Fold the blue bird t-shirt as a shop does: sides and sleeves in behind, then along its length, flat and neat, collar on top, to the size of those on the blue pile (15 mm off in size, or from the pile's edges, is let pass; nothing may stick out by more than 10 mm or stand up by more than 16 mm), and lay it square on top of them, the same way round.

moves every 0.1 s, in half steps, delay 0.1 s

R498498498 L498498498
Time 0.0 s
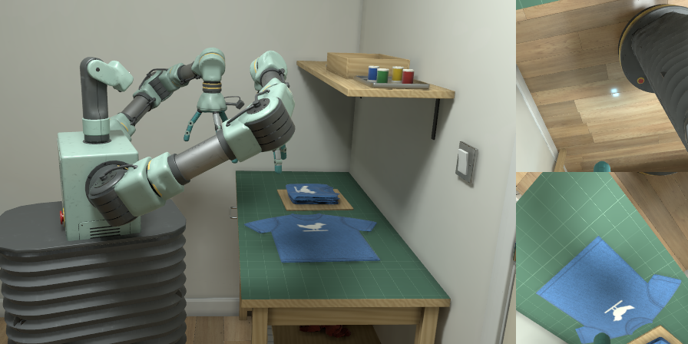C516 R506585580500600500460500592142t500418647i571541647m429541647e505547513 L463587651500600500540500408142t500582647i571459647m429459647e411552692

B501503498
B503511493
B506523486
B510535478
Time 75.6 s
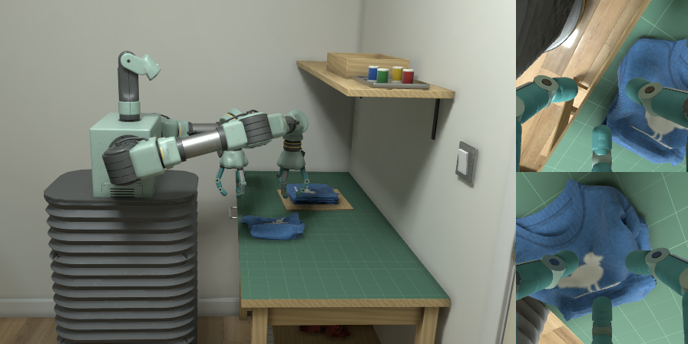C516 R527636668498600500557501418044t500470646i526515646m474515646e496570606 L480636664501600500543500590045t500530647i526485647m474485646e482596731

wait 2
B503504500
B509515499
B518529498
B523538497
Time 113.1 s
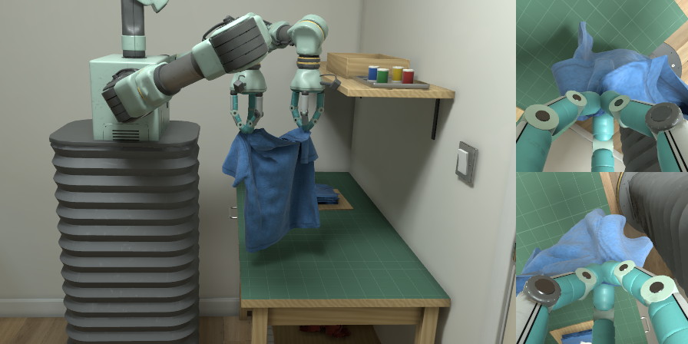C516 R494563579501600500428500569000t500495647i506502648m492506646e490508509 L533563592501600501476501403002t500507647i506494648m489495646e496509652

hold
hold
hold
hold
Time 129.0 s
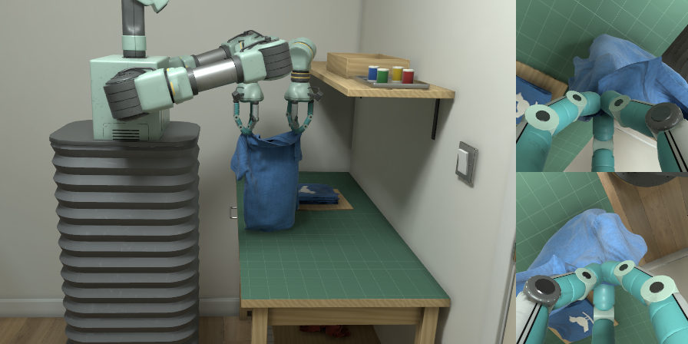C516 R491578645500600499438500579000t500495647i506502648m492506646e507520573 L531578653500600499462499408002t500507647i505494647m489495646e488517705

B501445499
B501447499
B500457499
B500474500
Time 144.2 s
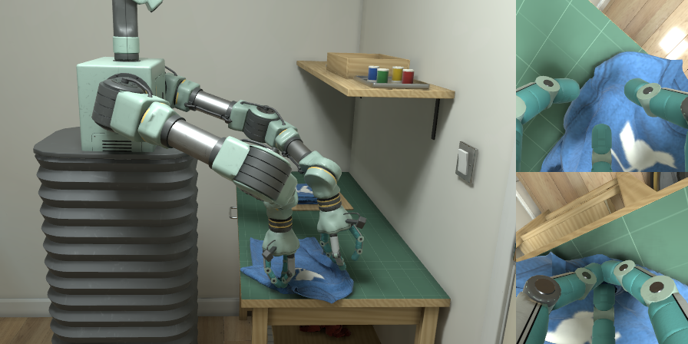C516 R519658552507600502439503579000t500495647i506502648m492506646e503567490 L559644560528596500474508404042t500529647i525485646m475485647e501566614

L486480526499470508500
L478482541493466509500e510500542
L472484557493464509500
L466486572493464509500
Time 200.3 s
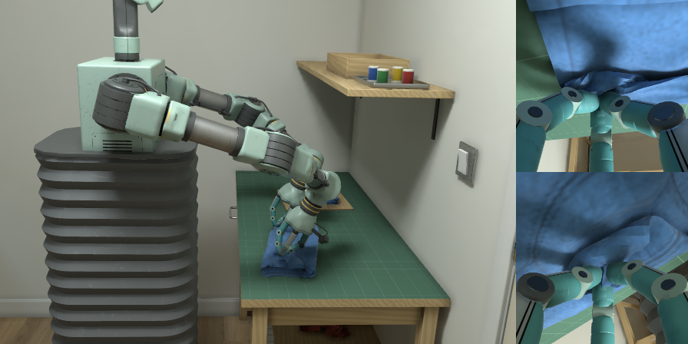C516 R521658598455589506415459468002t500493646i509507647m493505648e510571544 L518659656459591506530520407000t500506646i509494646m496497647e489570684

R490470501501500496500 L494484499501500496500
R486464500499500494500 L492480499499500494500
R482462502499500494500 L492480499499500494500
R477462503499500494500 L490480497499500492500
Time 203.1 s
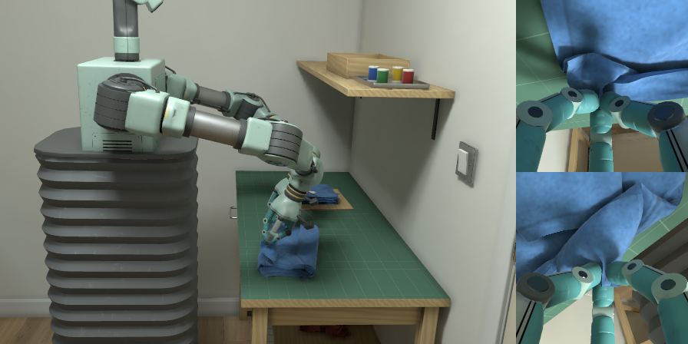C516 R512651600457590506414461468002t500493646i509507647m493505648e512565539 L517656656460591506531519407000t500506646i509494646m496497647e488567686

R519518497503500508500 L511506495
R515518496501500508500 L509508495501502506500
R511516495501500506500 L506508499501500506500
R506512497501500504500 L504506499
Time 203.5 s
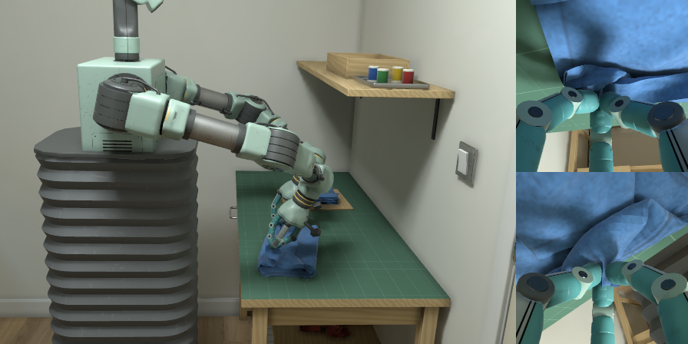C516 R516654599453588507416457467002t500493646i509507647m493505648e511569543 L519657656456589506529521407000t500506646i509494646m496497647e491569681

R503510496501500504500 L504504499502500502500
hold
R501500496 L498498498
hold
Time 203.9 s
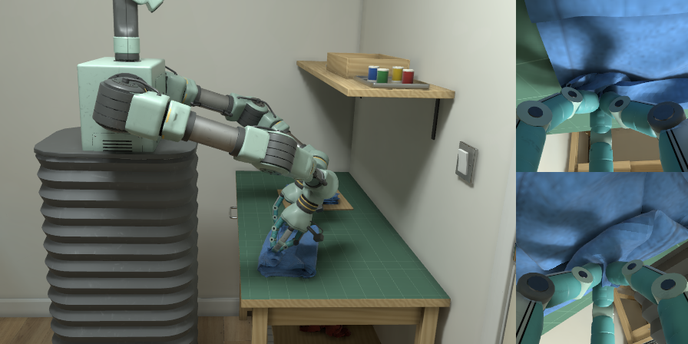C516 R517656599450587507417455467002t500493646i509507647m493505648e510571544 L520659656454589507529522407000t500506646i509494646m496497647e492570679

L496496497500500500500
hold
Rt500524484i471481475m532481471 L498496498t500477484i471517476m529518473
Rt500515490i479487483m522486481 Lt500486490i480513484m519512482
R498496498t500496497i498497495m501498494 Lt500504498i497502496m499501495
R500496498t500483500i512506499m486507498 L500494498t500514500i511495500m485492500
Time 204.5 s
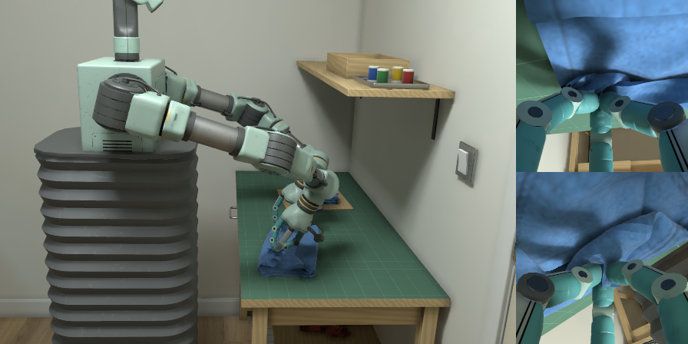C516 R517656599450587507417455467002t500492646i509507647m493505648e510571544 L520659656454588507529522407000t500506646i509494646m496497646e492570679

Rt500481501i515507500m483510499 Lt500518501i513493501m482490501
R501496496t500483502i516509502m482511501 L500494498t500517502i513492502m482490503
R501496496t500493501i508504501m491505501 Lt500508501i507496501m492495501
R501494496t500499501i502501501m498501501 L500494498t500501501i502499501m498499501
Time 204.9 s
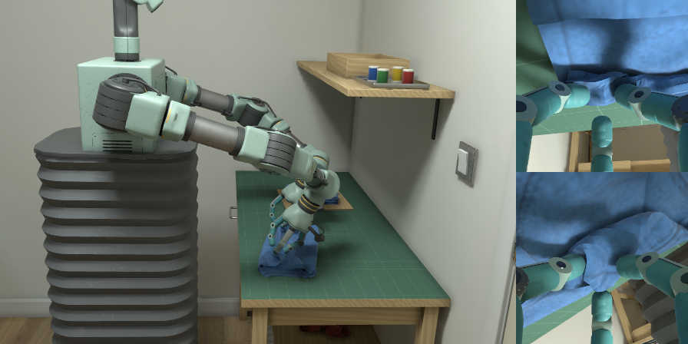C516 R517656599450587507417455467038t500473646i523513646m477513646e510571545 L520658656454588507529522407032t500525646i521488646m479488646e492570679

R500494498t500501500i499499500m500500501 Lt500499500i499500500m501501500
R500494498t500506498i492496498m507496498 L500494498t500496499i495503498m505503498
Rt500511496i486492495m513493495 Lt500492497i490506496m510506496
R501496496t500500501i501500500m500500501 L498494498t500495498i493504497m507504497
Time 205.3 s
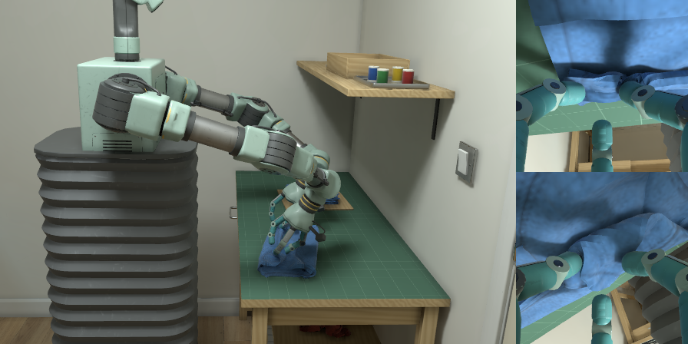C516 R518656599450587507417455467032t500475646i520512646m479512646e510570545 L520658656454588507529522407029t500523646i519489645m481489646e492569678

R501496496t500496502i505503502m496503502 L500494498t500498500i498501500m503501500
R503494496500500498500m493504503 L503490496m499499501
R506492497501498496500 L505486497500500498500t500502501i502498502m498499502
R511488495499498494500t500499500 L507480495501498496500m498499501
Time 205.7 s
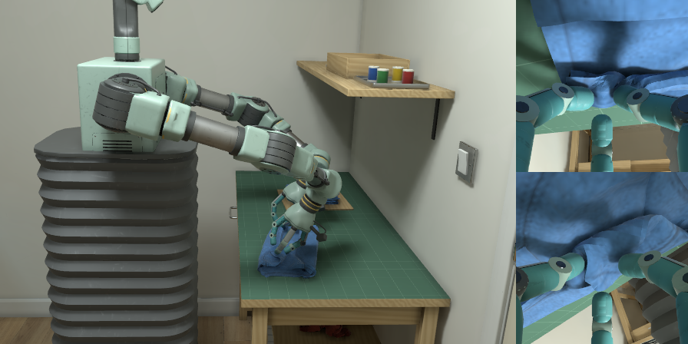C516 R519655599451587507417455467035t500474647i522513646m478513647e510570545 L521657656454588507529522407020t500520645i515491644m485491645e492569678

R517486494499498492500 L509476495501498494500i502499501
R521482495500498488500 L513470496499496492500t500504501i506497501m495497501
R525482493500498486500 L513466496499498490500m495497501
R525478493500496486500 L510464497500496488500i504498501
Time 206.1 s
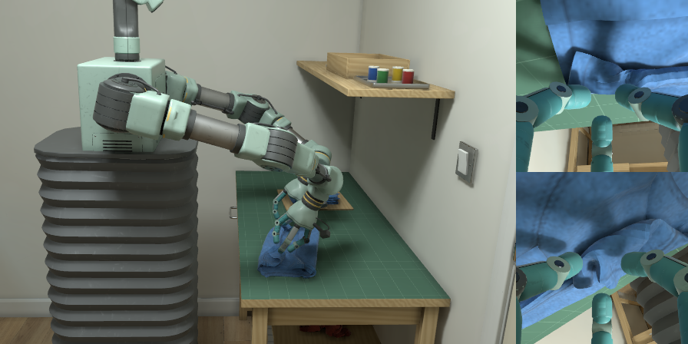C516 R522653599455589506415460466037t500474647i523513647m477513647e511567544 L523654655457590506531521407027t500522646i518489646m482490646e492566680

R523476493500496486500 L506466497502496488500
R523476493500490482500 L502470500502490486500
R521476491501486480500 L499472504502484482500
R521474491501480478500 L495472509501478480500
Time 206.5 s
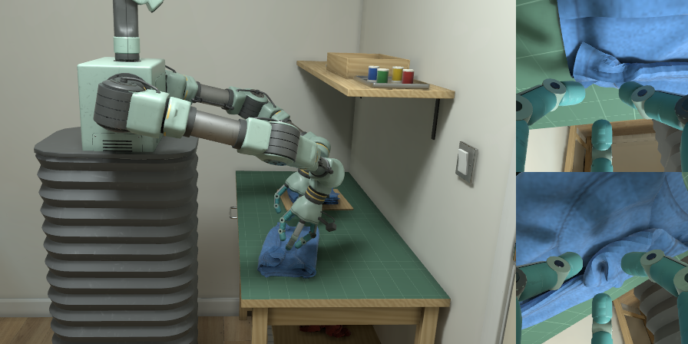C516 R527650598464593505413468463037t500474647i523513647m477513647e512563543 L525648655464593505536519409032t500524646i521488647m479488646e490562685

R519472493501478478500 L492474517501474478500
R517472492503476478500 L489474525501472478500
R517472492503476478500 L487476533503472478500
R515472492503476478500 L485476538503472478500
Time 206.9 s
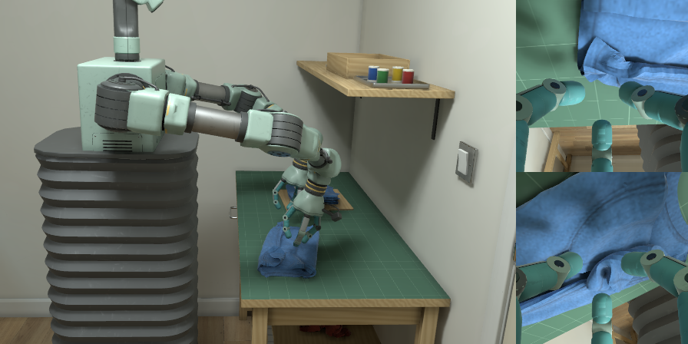C516 R531646597476597502415480451037t500474647i523513647m477513647e514557540 L524645658476597501551514415033t500524646i521488647m479488646e483560695

R515470492501476478500 L482478544503474478500
R514470490501476478500 L479478548501474478500
R513468492501476478500 L477482551501474478500
R511472491501478480500 L475484551503476480500
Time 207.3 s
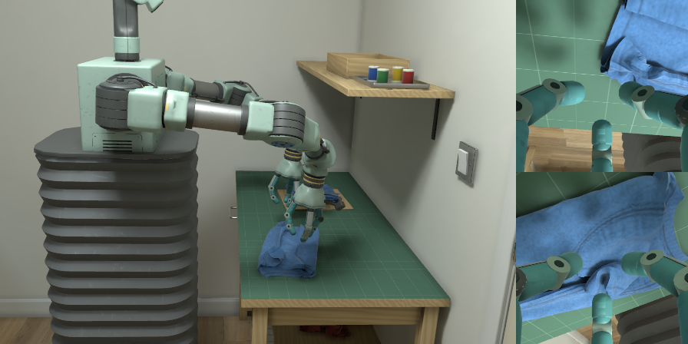C516 R535641596490600500422492438037t500474647i523513647m477513647e515550538 L522641668490600500567506426033t500524646i521488647m479488646e472558706

R509474493502482484500 L475486547502478484500
R505480493502486488500 L481488538502484488500
R503484492501490490500 L486492528501488490500
R501490494 L490494513
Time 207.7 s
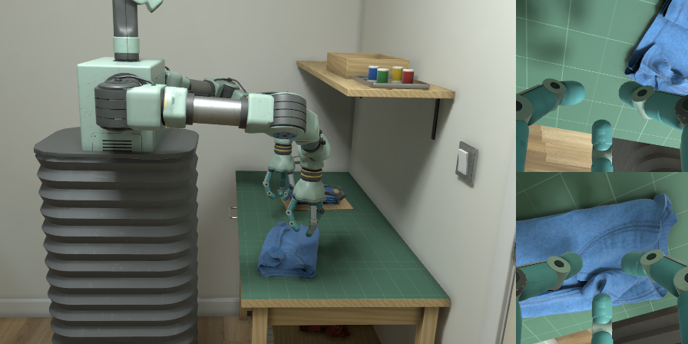C516 R537638595498600500428499431037t500474647i523513647m477513647e515546536 L519640675498600500575501434033t500524646i521488647m479488646e464557712

L493496505
hold
hold
hold
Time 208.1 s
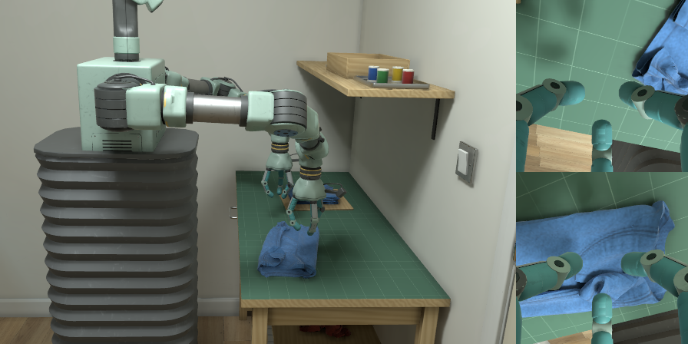C516 R537637595500600500429500430037t500474647i523513647m477513647e515545535 L518639676500600500576500435033t500524646i521488647m479488646e462557713

hold
R492496501500498498500t500496500i504502500m496502500
R483496504499498494500t500488500i511506500m489506500
R473498506497496490500t500480500i517510500m482510500
R464500509498496488500t500482500i516509500m484509500
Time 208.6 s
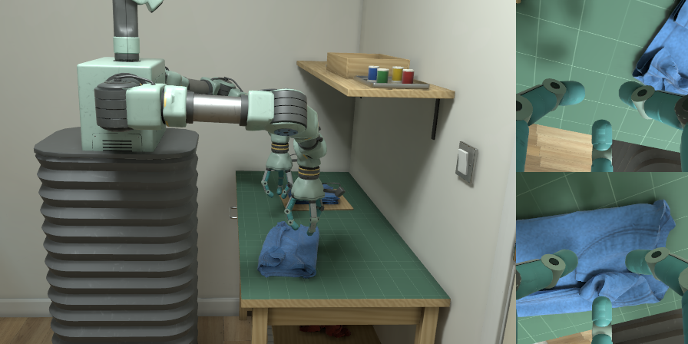C516 R536637595503600500429502429057t500463647i531518647m469518647e515544536 L518639676500600500576500435033t500524646i521488647m479488646e462557713

R458502512498494486500
R453504516496492483500
R451506516497492481500
R452508514495492479500i501501500m499501500
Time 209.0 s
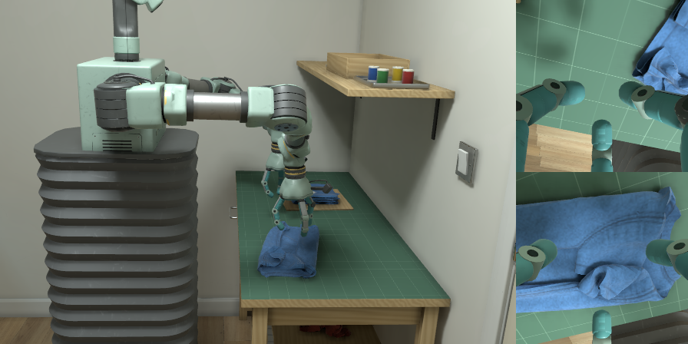C516 R529638598512599498433507426080t500452647i542524647m458524647e515542539 L518639676500600500576500435033t500524646i521488647m479488646e462557713

R456510512497492479500
R460512511495492479500
R464514509497492479500
R467516508495494479500e491502547
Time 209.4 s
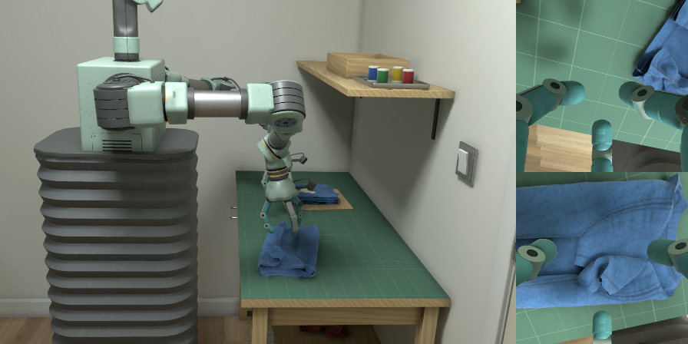C516 R522640600524597496438513423081t500452647i542524647m458524647e514542546 L518639676500600500576500435033t500524646i521488647m479488646e463557713

R471516504497494481500e490504545
R475516503496494483500
R482520502498496486500
R481524503499498490500
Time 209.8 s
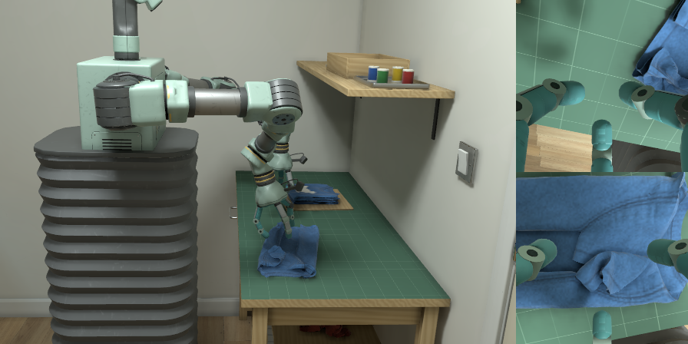C516 R518644601535594495442518421081t500451647i542524647m458524647e512542552 L518640676500600500576500435033t500524646i521488647m479488646e463557713

R486528502499500490500
R486530500499500492500
R490530499499500492500
R492526499499500494500
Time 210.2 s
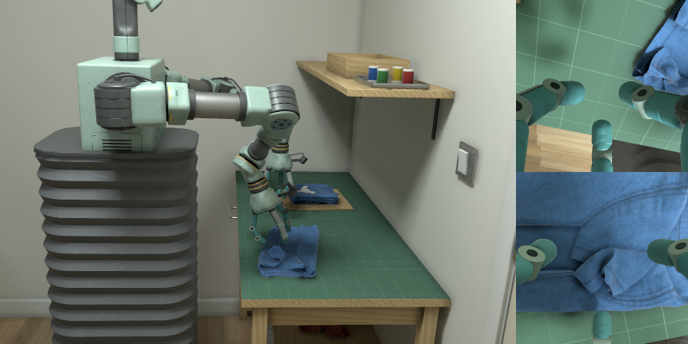C516 R516649602539592495443520420081t500451647i542524647m458524647e511547556 L518639676500600500576500435033t500524646i521488647m479488646e463557713

R494522499
R496516497499500496500
R496508497
R498502498500500498500
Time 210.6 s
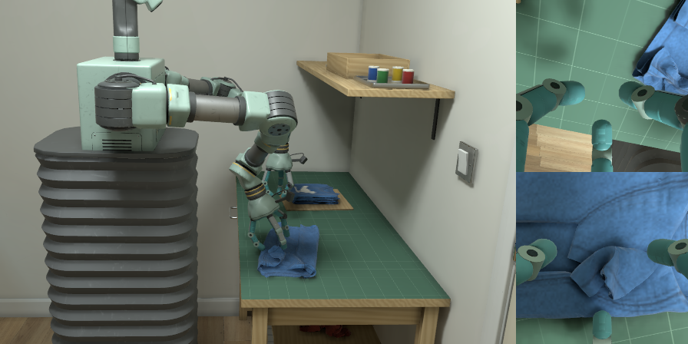C516 R516653602542591494443521420081t500451647i542524647m458524647e510550558 L518639676500600500576500435033t500524646i521488647m479488646e463557713

hold
hold
hold
hold
hold
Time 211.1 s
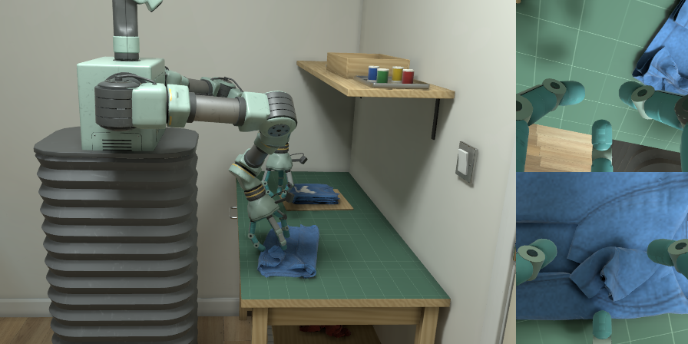C516 R516653602542591494443521420081t500451647i542524647m458524647e510550558 L518639676500600500576500435033t500524646i521488647m479488646e463557713

hold
hold
R500496500
hold
hold
R498498498
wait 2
R503498496
R509498495
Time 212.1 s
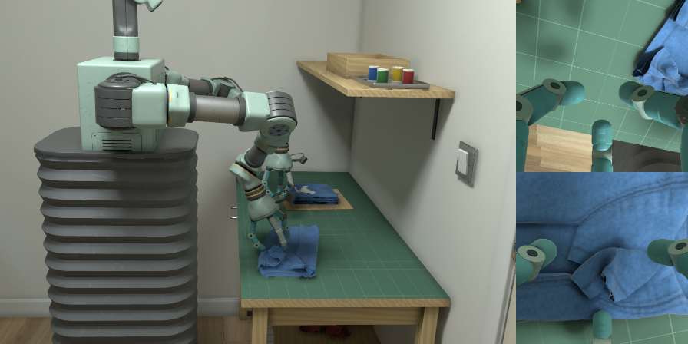C516 R516653602542591495443521420081t500451647i542524647m458524647e510550558 L518639676500600500576500435033t500524646i521488647m479488646e463557713

R515498494
R519498493
R521498493
R523498493
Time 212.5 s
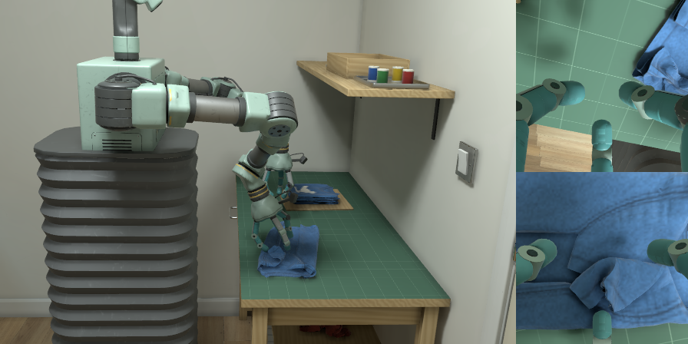C516 R520653601542591495443521420081t500451647i542524647m458524647e511550556 L518639676500600500576500435033t500524646i521488647m479488646e463557713

R525498491
R525498491
R523498491
R525496491
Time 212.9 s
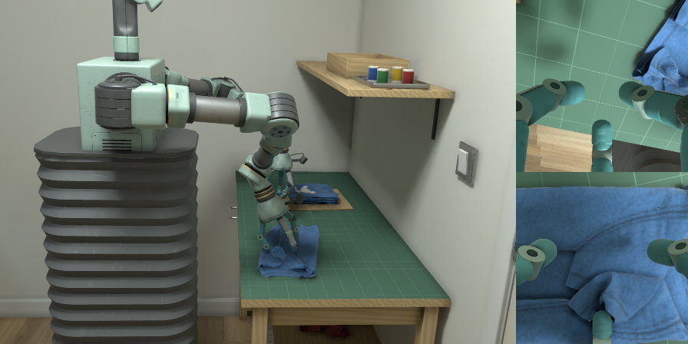C516 R524653600542591494443521420081t500451647i542524647m458524647e511550554 L518639676500600500576500435033t500524646i521488647m479488646e463557713

R525496491
R528496490
R528496490
R528494490
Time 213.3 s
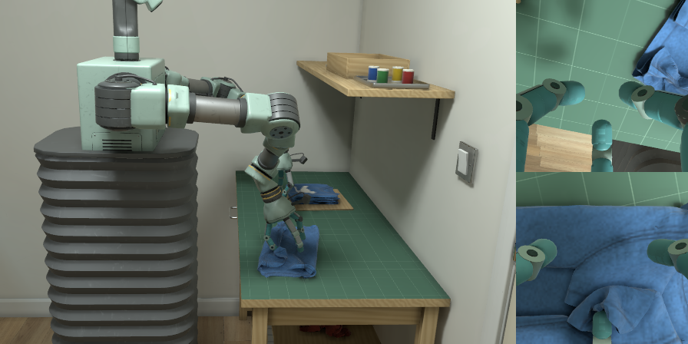C516 R529653599542591494443521420081t500451647i542524647m458524647e512550552 L518639676500600500576500435033t500524646i521488647m479488646e463557713

R525494491
R523494491
R517494492
R511496493
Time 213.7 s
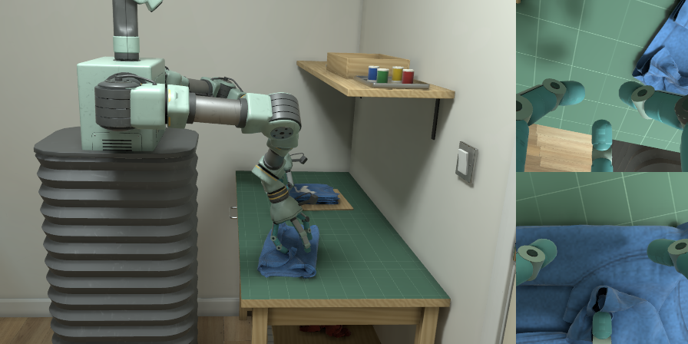C516 R534652598542591494443521420081t500451647i542524647m458524647e512550550 L518639676500600500576500435033t500524646i521488647m479488646e463557713

hold
hold
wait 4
R498498500
R497498504
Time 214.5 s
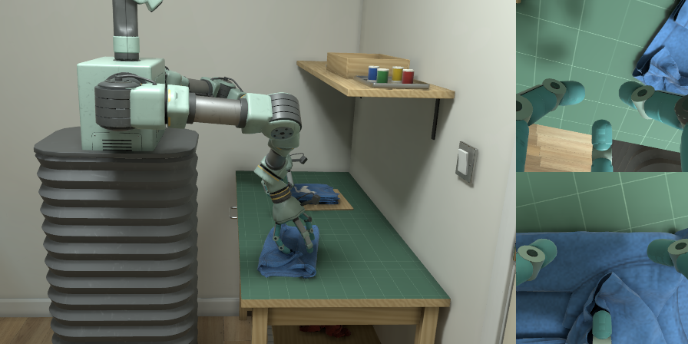C516 R535652598542591494443521420081t500451647i542524647m458524647e513550550 L518639676500600500576500435033t500524646i521488647m479488646e463557713

R499498510
R498498514
R500500518
R500500518
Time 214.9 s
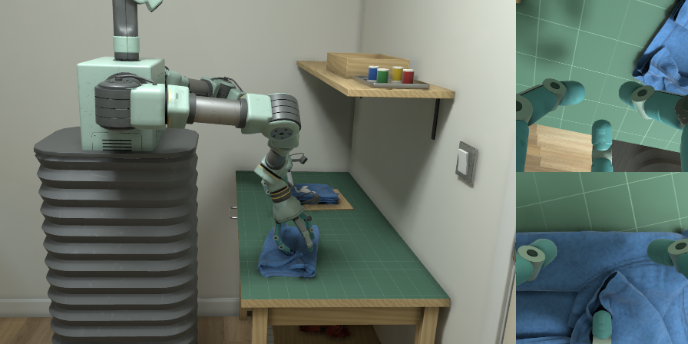C516 R535652600542591494444521420081t500451647i542524647m458524647e512550552 L518639676500600500576500435033t500524646i521488647m479488646e463557713

R503498521e494518511
R503496519e497522508
R507496519
R510498517
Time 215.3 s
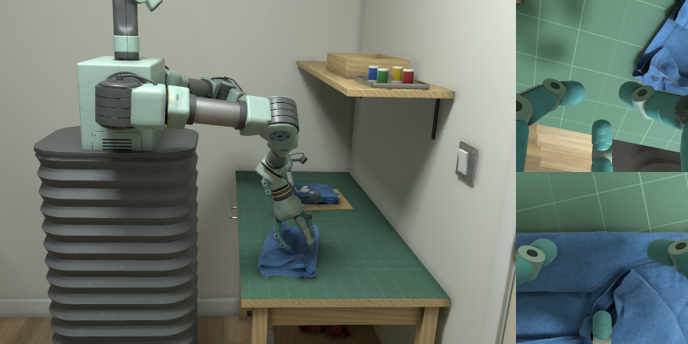C516 R536653604542591494443521420081t500451647i542524647m458524647e511553553 L518640676500600500576500435033t500524646i521488647m479488646e463558713

R511496520
R515494520
R513496520
R511494520
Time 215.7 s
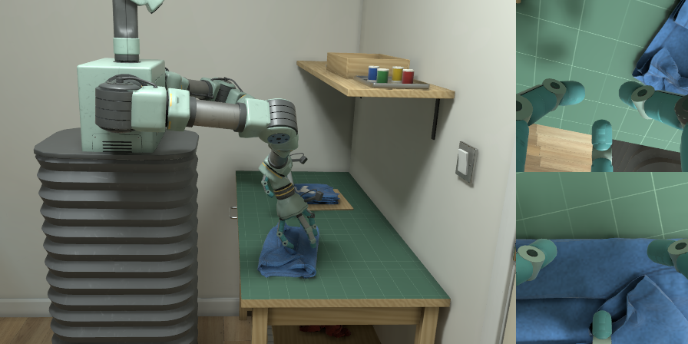C516 R538652607542591494443521420081t500451647i542524647m458524647e510554556 L518639676500600500576500435033t500524646i521488647m479488646e463558713

R512488518
R512482518e495506509
R514474516e497506506
R512472516e497506504
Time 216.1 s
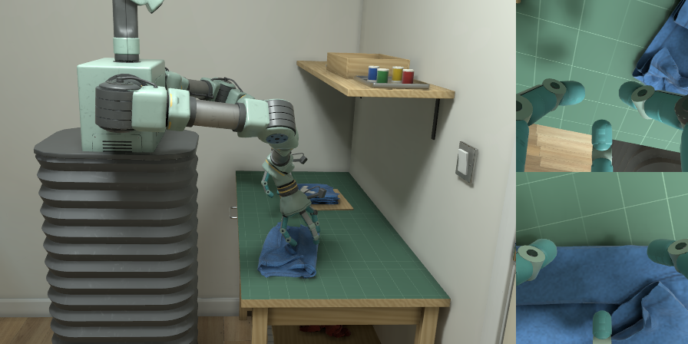C516 R541650611542591494443521420081t500451647i542524647m458524647e510554558 L518639676500600500576500435033t500524646i521488647m479488646e463557713

R511476512
R507480509
hold
hold
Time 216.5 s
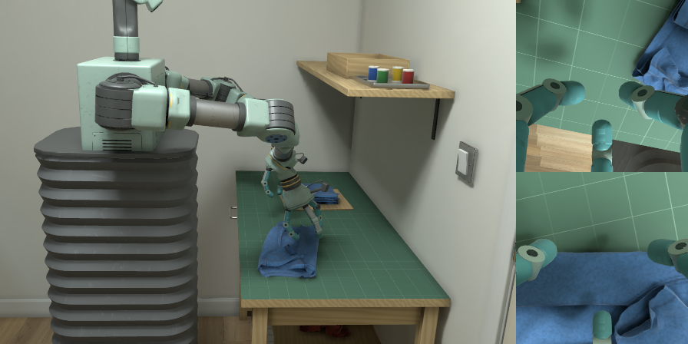C516 R542647613542591494443521420081t500451647i542524647m458524647e510554558 L518639676500600500576500435033t500524646i521488647m479488646e463557713

hold
R498496498
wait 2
R499496494 L501498496 B500500501
R499498490500502500500 L503498490 B500500503
R500498484 L506498485500502500500 B500501506
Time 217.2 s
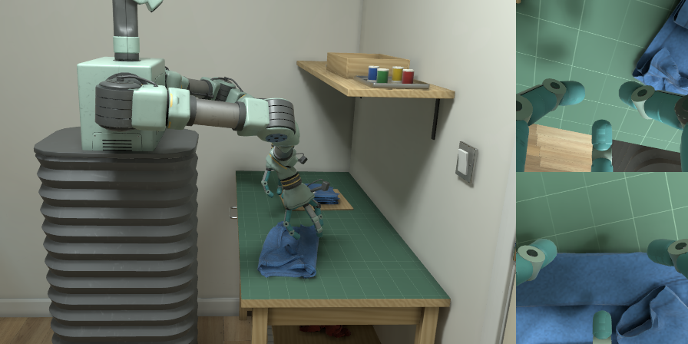C516 R543647613542591495444521420081t500451647i542524647m458524647e510554558 L518640676500600500576500435033t500524646i521488647m479488646e463557713

R499498478500504500500 L509496481500504500500 B501501509
R500496472500506500500 L511496477500506500500 B501501511
R503496466500508500500 L516496472500506500500 B501501514
R503498460500508500500 L519496466500508500500 B501502516
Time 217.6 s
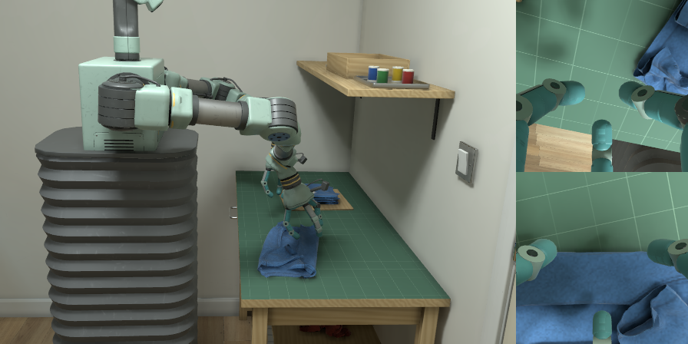C516 R542647614542591494443521420081t500451647i542524647m458524647e512553559 L518640676500600500576500435033t500524646i521488647m479488646e462558713

R502498454500508500500 L521496463500508498500 B502502517
R503498450500508500500 L524496459500510498500 B502502519
R505498448500510500500 L526498455500510500500 B501502521
R506498444500510500500 L529496451500510500500 B501502522
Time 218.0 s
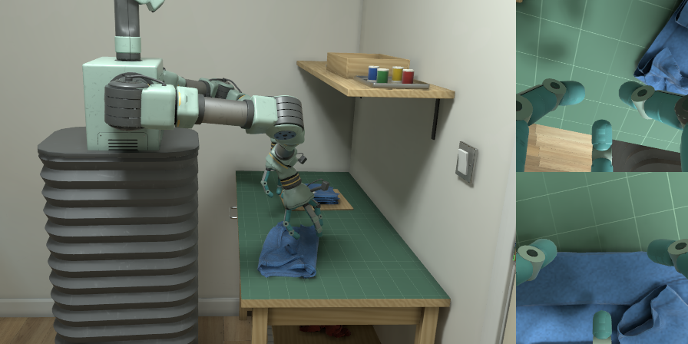C516 R542647614542591495444521420081t500451647i542524647m458524647e516552559 L518640677500600500576500435033t500524646i521488647m479488646e461558713

R504496442500512500500 L529496449500510500500 B502503523
R504496438500512500500 L529496448500510500500 B502503524
R507496436500512500500 L532498446500512500500 B502503525
R507498436500512500500 L532498446500512500500 B502502525
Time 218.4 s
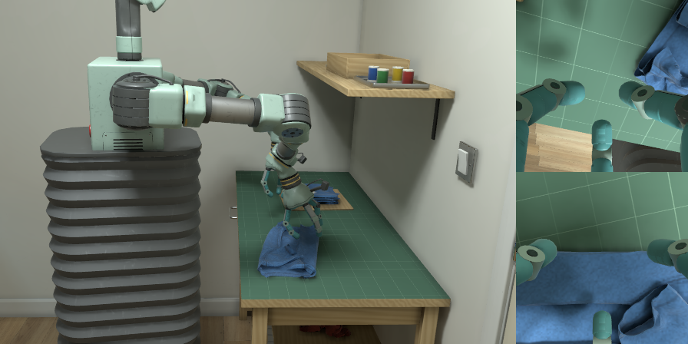C516 R542647614542591495444521420081t500451647i542524647m458524647e520551561 L518640677500600500577500436033t500524646i521488647m479488646e460559712

R505496434500512500500 L532496444500512498500 B502503526
R505498434500512500500 L532496444500512498500 B502503525
R504498438500512500500 L532496446500512500500 B502503525
R506498440500512500500 L531496448500512500500 B502502524
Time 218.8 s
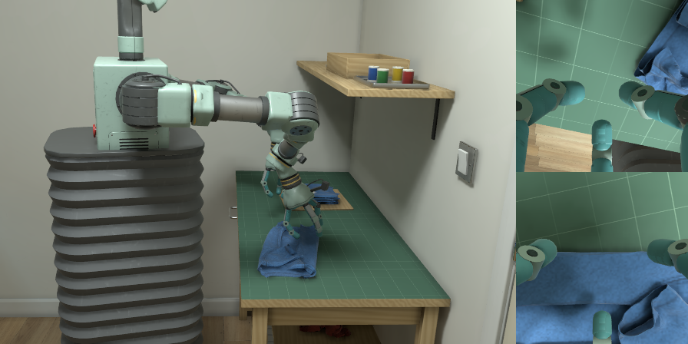C516 R542647614542591495444521420081t500451647i542524647m458524647e525549562 L518639676500600500576500436033t500524646i521488647m479488646e459560711

R506498440500512500500 L531498450500512500500 B501502523
R506496442500510500500 L529498451500510500500 B501502522
R503496446500510500500 L527496453500510500500 B502502520
R503496452500508500500 L522496459500508500500 B502502519
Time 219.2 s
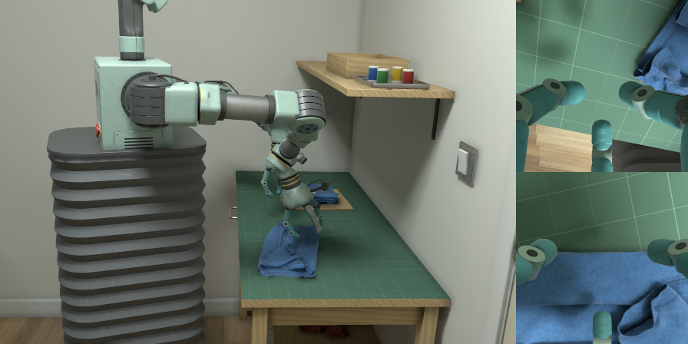C516 R542647613542591495444521420081t500451647i542524647m458524647e529548563 L518639676500600500576500436033t500524646i521488647m479488646e459560710

R506498456500508500500 L521496463500508498500 B501502517
R505498462500506500500 L519498466500508498500 B501502515
R503498466500506500500 L516496472 B501501512
R500498472500506500500 L513496476500506500500 B501501510
